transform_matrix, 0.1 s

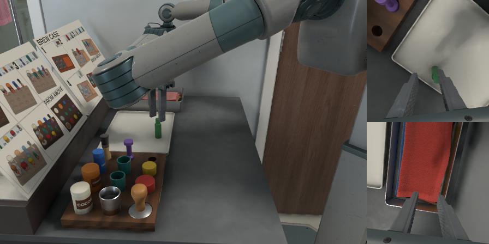R 733 103 143, 0 0 -100, 75 -66 0, 39. L 467 352 106, 0 0 -100, 100 6 0, 39. Base. Camera -319 894 571, 68 -57 -46, -64 -77 1
right matrix: 0.657 0.754 -0.001 0.733 0.754 -0.657 0.004 0.103 0.002 -0.004 -1.000 0.143; gripper: 0.039
left matrix: -0.060 0.998 -0.001 0.467 0.998 0.060 0.002 0.352 0.003 -0.001 -1.000 0.106; gripper: 0.039
base: 0.000 0.000 0.000

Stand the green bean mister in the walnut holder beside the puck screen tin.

right matrix: 0.657 0.754 -0.001 0.733 0.754 -0.657 0.004 0.103 0.003 -0.004 -1.000 0.143
left matrix: -0.061 0.998 0.003 0.484 0.998 0.061 0.004 0.337 0.003 0.003 -1.000 0.105
